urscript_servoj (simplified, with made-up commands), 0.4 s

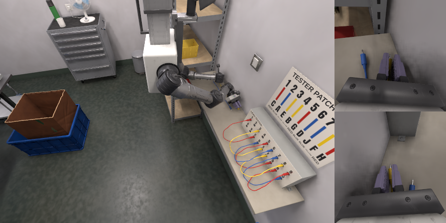R joints 52 -9 -86 44 2 -103 -60, 594 -41 34, 45 -76 -47, -86 -50 0, 11. L joints 16 13 -19 83 -45 -98 -91, 514 370 32, 15 87 -47, 98 -18 0, 11. Torso joints 453. Base. Camera 40 -875 1004, -1 64 -77, 100 -1 -3
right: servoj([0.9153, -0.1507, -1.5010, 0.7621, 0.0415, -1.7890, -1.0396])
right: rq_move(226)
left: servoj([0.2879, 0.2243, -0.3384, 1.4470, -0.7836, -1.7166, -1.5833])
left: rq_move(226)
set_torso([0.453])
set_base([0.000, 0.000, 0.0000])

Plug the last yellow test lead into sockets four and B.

right: servoj([0.9958, 0.0792, -1.5411, 1.2732, 0.0772, -1.9469, -1.1292])
right: rq_move(255)
left: servoj([0.2751, 0.2530, -0.4038, 1.7243, -0.7623, -1.7880, -1.7962])
left: rq_move(255)
set_base([0.000, 0.000, -0.0003])
